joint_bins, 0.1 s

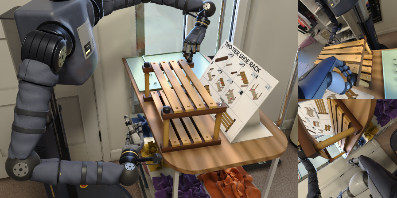R joints -14 32 -14 99 120 -79 55, 291 -99 128, -30 77 56, 24 63 -74, 96, tips 15 -12 123, 21 106 124, 4 106 125, -13 107 122, -28 104 102. L joints 89 58 -97 79 128 -89 -102, 492 320 214, 0 0 -100, 49 87 0, 16, tips 16 -32 124, 24 -63 125, 6 -63 125, -10 -42 59, -22 -41 53. Torso joints 817. Base. Camera 461 -967 806, -11 83 -55, 99 12 -1

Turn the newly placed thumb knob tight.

128 128 128 127 128 128 128 255 128 128 128 128 128 128 128 128 128 128 128 128 128 128 128 128 127 128 126 129 127 128 35 129 127 127 128 128 128 128 128 128 128 128 128 128 128 128 128 128 128 128
